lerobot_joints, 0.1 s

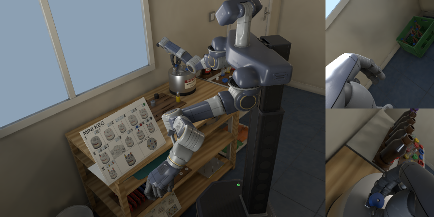R joints 68 69 -24 38 -15 -99 78, 286 -778 202, 0 -1 -100, -75 -67 1, 19, tips 15 29 124, 25 62 126, 6 63 125, -10 42 57, -22 42 51. L joints 3 73 69 97 -38 -99 -65, 445 500 258, 0 0 -100, -95 -33 0, 45, tips 15 -17 124, 24 -76 126, 7 -77 125, -10 -40 66, -21 -39 60. Torso joints 602. Base. Camera 406 1125 979, 1 -85 -52, -100 4 -8
{"right_j1.pos": 67.5, "right_j2.pos": 69.1, "right_j3.pos": -24.0, "right_j4.pos": 38.4, "right_j5.pos": -14.6, "right_j6.pos": -98.6, "right_j7.pos": 78.2, "right_grip.pos": 19, "right_thumb_x.pos": 15.0, "right_thumb_y.pos": 28.9, "right_thumb_z.pos": 124.4, "right_index_x.pos": 25.0, "right_index_y.pos": 61.6, "right_index_z.pos": 125.9, "right_middle_x.pos": 6.3, "right_middle_y.pos": 63.3, "right_middle_z.pos": 125.3, "right_ring_x.pos": -10.2, "right_ring_y.pos": 41.6, "right_ring_z.pos": 56.8, "right_little_x.pos": -21.7, "right_little_y.pos": 41.8, "right_little_z.pos": 51.5, "left_j1.pos": 2.8, "left_j2.pos": 73.0, "left_j3.pos": 69.0, "left_j4.pos": 96.9, "left_j5.pos": -38.4, "left_j6.pos": -98.6, "left_j7.pos": -64.6, "left_grip.pos": 46, "left_thumb_x.pos": 15.0, "left_thumb_y.pos": -16.8, "left_thumb_z.pos": 124.1, "left_index_x.pos": 23.8, "left_index_y.pos": -76.2, "left_index_z.pos": 125.5, "left_middle_x.pos": 6.6, "left_middle_y.pos": -76.6, "left_middle_z.pos": 125.4, "left_ring_x.pos": -9.9, "left_ring_y.pos": -40.4, "left_ring_z.pos": 66.1, "left_little_x.pos": -21.0, "left_little_y.pos": -39.5, "left_little_z.pos": 59.6, "t1.pos": 602.1, "forward.pos": 0.0, "left.pos": 0.0, "turn_left.pos": 0.0}

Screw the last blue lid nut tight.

{"right_j1.pos": 67.6, "right_j2.pos": 69.0, "right_j3.pos": -23.9, "right_j4.pos": 38.5, "right_j5.pos": -14.5, "right_j6.pos": -98.9, "right_j7.pos": 77.8, "right_grip.pos": 5, "right_thumb_x.pos": 16.0, "right_thumb_y.pos": 33.9, "right_thumb_z.pos": 123.4, "right_index_x.pos": 24.0, "right_index_y.pos": 58.7, "right_index_z.pos": 124.9, "right_middle_x.pos": 6.3, "right_middle_y.pos": 60.3, "right_middle_z.pos": 124.3, "right_ring_x.pos": -10.1, "right_ring_y.pos": 42.5, "right_ring_z.pos": 55.9, "right_little_x.pos": -21.3, "right_little_y.pos": 41.8, "right_little_z.pos": 51.3, "left_j1.pos": 2.9, "left_j2.pos": 73.0, "left_j3.pos": 69.1, "left_j4.pos": 96.8, "left_j5.pos": -38.4, "left_j6.pos": -98.6, "left_j7.pos": -64.6, "left_grip.pos": 46, "left_thumb_x.pos": 15.1, "left_thumb_y.pos": -16.8, "left_thumb_z.pos": 124.1, "left_index_x.pos": 23.8, "left_index_y.pos": -75.9, "left_index_z.pos": 125.5, "left_middle_x.pos": 6.5, "left_middle_y.pos": -76.6, "left_middle_z.pos": 125.4, "left_ring_x.pos": -10.0, "left_ring_y.pos": -40.5, "left_ring_z.pos": 65.3, "left_little_x.pos": -20.7, "left_little_y.pos": -39.5, "left_little_z.pos": 59.7, "t1.pos": 602.2, "forward.pos": 0.0, "left.pos": 0.1, "turn_left.pos": 0.0}
